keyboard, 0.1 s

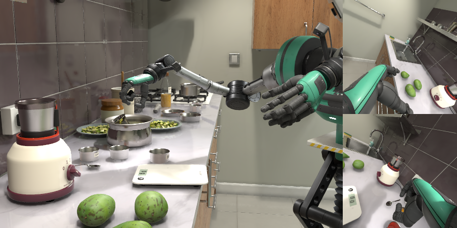R -137 224 1286, -22 93 -31, -75 -36 -55, 9, tips 17 29 105, 18 62 106, 6 43 73, -10 40 66, -22 39 59. L 216 141 872, -86 44 26, 21 -15 97, 96, tips 15 12 123, 21 -106 124, 4 -106 125, -13 -107 122, -28 -104 102. Camera 1318, 0 19 98, 100 0 0

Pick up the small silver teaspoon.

R> a11 f11 s3 i3 q2 j2 thumb 0 -1 1 index 0 3 0 middle 0 0 1 ring 0 1 1 little 0 0 1
